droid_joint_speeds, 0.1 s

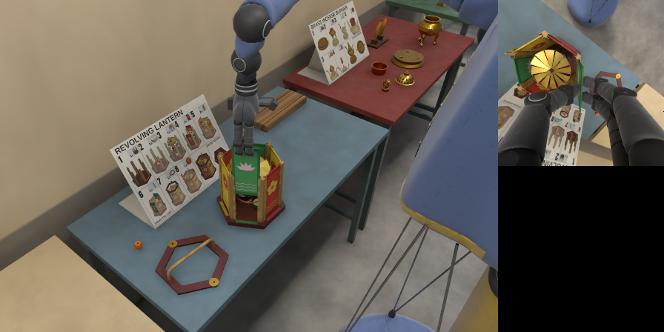R joints 103 7 -107 108 -67 9 71, 609 161 325, -5 7 -100, -49 87 8, 0, tips 0 -11 176, 15 10 178, -15 10 178. Torso joints 833. Base. Camera -2 899 1078, 48 -59 -65, -78 -63 0

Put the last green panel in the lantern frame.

[-0.20, -0.05, -0.18, -0.09, 0.14, -0.21, -0.07, 1.00, 0.000, 0.000, 0.000, 0.000, 0.000, 0.000, 0.000, 0.000, 0.000, -0.002, 0.000, 0.000, 0.00]
